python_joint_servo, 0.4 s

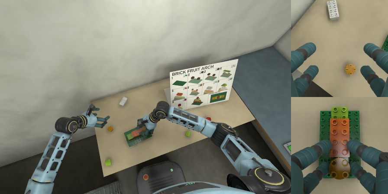R joints 38 17 -59 91 -116 75 -137, 413 63 867, -11 52 -85, 98 20 0, 20, tips 19 -18 131, 19 18 131, -19 21 132, -19 -21 132. L joints 29 65 -35 103 -97 60 -118, 522 272 949, 37 -44 -82, -77 -64 0, 64, tips 19 40 131, 19 -40 131, -19 -40 131, -19 40 131. Torso joints 747. Base. Camera 205 72 1708, 44 -8 -89, -24 -97 -3
right.servo_j([0.671, 0.302, -1.024, 1.590, -2.022, 1.317, -2.387])
right.gripper.move(0.020)
right.move_thumb(0.019, -0.018, 0.131)
right.move_index(0.019, 0.018, 0.131)
right.move_middle(-0.019, 0.021, 0.132)
right.move_ring(-0.019, -0.021, 0.132)
left.servo_j([0.503, 1.136, -0.604, 1.802, -1.685, 1.044, -2.059])
left.gripper.move(0.064)
left.move_thumb(0.019, 0.040, 0.131)
left.move_index(0.019, -0.040, 0.131)
left.move_middle(-0.019, -0.040, 0.131)
left.move_ring(-0.019, 0.040, 0.131)
torso.move(0.747)
base.move(0.000, 0.000, 0.000)

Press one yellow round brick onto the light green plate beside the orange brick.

right.servo_j([0.647, 0.286, -1.020, 1.555, -2.043, 1.300, -2.416])
right.move_thumb(0.019, -0.018, 0.130)
right.move_middle(-0.019, 0.002, 0.125)
right.move_ring(-0.019, -0.002, 0.125)
left.servo_j([0.504, 1.134, -0.605, 1.798, -1.685, 1.045, -2.060])
left.move_middle(-0.019, -0.039, 0.131)
